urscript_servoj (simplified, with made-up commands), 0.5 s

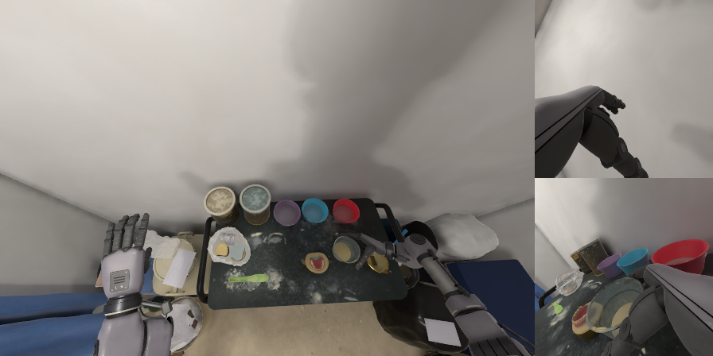R joints -16 47 76 126 -67 -36, 304 -363 62, -19 86 -47, 98 22 0, 96, tips 16 -20 120, 27 111 121, 5 114 120, -17 113 116, -40 105 101. L joints -32 12 139 -35 -14 29, 405 291 365, 86 16 -49, -51 20 -84, 96, tips 15 12 123, 26 -105 124, 5 -106 125, -16 -106 122, -40 -102 103. Torso joints 553. Base. Head -10 58. Camera 228 -12 852, 52 -9 -85, -17 -99 0
right: servoj([-0.2713, 0.8210, 1.3293, 2.2068, -1.1622, -0.6296])
right: rq_move(0)
right: set_thumb([0.016, -0.020, 0.120])
right: set_index([0.027, 0.111, 0.121])
right: set_middle([0.005, 0.114, 0.120])
right: set_ring([-0.017, 0.113, 0.116])
right: set_little([-0.040, 0.105, 0.101])
left: servoj([-0.5556, 0.2102, 2.4311, -0.6040, -0.2413, 0.4997])
left: rq_move(0)
left: set_thumb([0.015, 0.012, 0.123])
left: set_index([0.026, -0.105, 0.124])
left: set_middle([0.005, -0.106, 0.125])
left: set_ring([-0.016, -0.106, 0.122])
left: set_little([-0.040, -0.102, 0.103])
set_torso([0.553])
set_base([0.000, 0.000, 0.0000])
set_head([-0.1729, 1.0122])

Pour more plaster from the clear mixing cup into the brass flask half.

right: rq_move(47)
right: set_thumb([0.019, 0.013, 0.128])
right: set_index([0.025, 0.098, 0.126])
right: set_middle([0.005, 0.106, 0.125])
right: set_ring([-0.015, 0.098, 0.121])
right: set_little([-0.039, 0.095, 0.106])
set_head([-0.1713, 1.0126])
